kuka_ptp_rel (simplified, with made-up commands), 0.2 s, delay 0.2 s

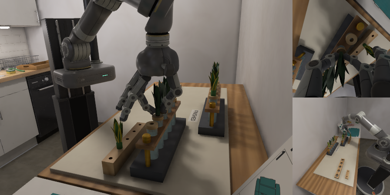R joints -9 52 -29 60 -5 97 73, 728 -48 172, -12 5 -99, -48 -88 1, 11, tips 0 -19 176, 30 101 173, 0 15 178, -30 107 171. Torso joints 811. Camera 1143 -422 380, -74 60 -30, 64 77 -5

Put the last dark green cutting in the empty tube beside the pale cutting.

PTP_REL {A1 0.01, A2 0.02, A3 0.00, A4 -0.16, A5 -0.09, A6 0.17, A7 -0.02}
GRIP(7.8)
SET_thumb({thumb_x 0.0, thumb_y -4.5, thumb_z 1.5})
SET_middle({middle_x 0.0, middle_y 7.0, middle_z 2.6})
SET_ring({ring_x 0.0, ring_y 1.1, ring_z -0.6})
